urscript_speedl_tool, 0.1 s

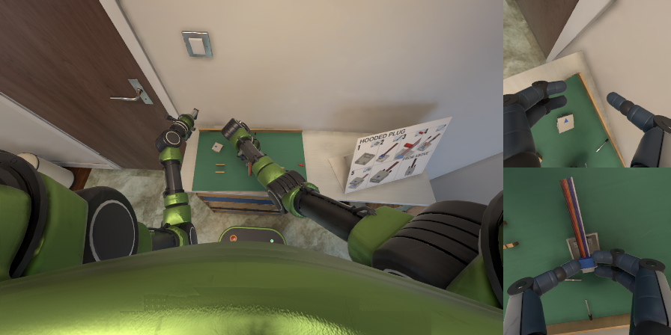R -6 869 418, -2 100 -3, -99 -1 13, 15, tips 0 -17 130, 12 15 131, -12 17 131. L -278 746 534, -7 81 58, 49 -48 73, 53, tips 0 35 133, 12 -35 134, -12 -35 134. Camera 899, 0 92 39, 100 0 0

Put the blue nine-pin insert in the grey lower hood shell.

speedl(in_tool([0.000, 0.001, 0.017, 0.00, 0.00, 0.00]), a=5) # right
rq_move(254) # right
set_thumb([0.000, 0.000, 0.000]) # right
set_index([0.000, 0.000, 0.000]) # right
set_middle([0.000, 0.000, 0.000]) # right
speedl(in_tool([0.000, 0.000, 0.000, 0.00, 0.00, 0.00]), a=5) # left
rq_move(147) # left
set_thumb([0.000, 0.000, 0.000]) # left
set_index([0.000, 0.000, 0.000]) # left
set_middle([0.000, 0.000, 0.000]) # left
